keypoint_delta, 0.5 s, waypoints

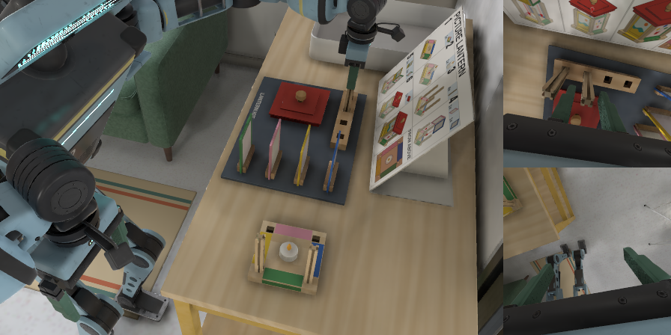R -215 613 340, 0 100 0, -39 0 -92, 110. L 254 773 980, 0 100 -1, -27 -1 -96, 36. Base. Camera 904, 0 75 66, 100 0 0

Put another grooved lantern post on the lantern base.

R500500500 L500521500500500500500500500 B500500500
